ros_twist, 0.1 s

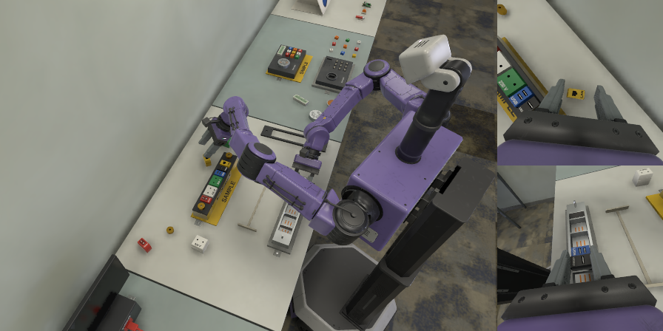R 296 105 74, -29 74 -61, 93 36 0, 38. L 676 202 86, 29 55 -79, 89 -46 0, 57. Base. Camera -42 752 1178, 40 -44 -80, -74 -67 1

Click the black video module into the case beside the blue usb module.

right_twist: {linear: {x: 0.000, y: 0.000, z: -0.070}, angular: {x: 0.00, y: 0.00, z: 0.00}}
right_gripper: {position: 0.028}
left_twist: {linear: {x: 0.000, y: 0.000, z: 0.000}, angular: {x: 0.00, y: 0.00, z: 0.00}}
left_gripper: {position: 0.057}
cmd_vel: {linear: {x: 0.000, y: 0.000}, angular: {z: 0.00}}
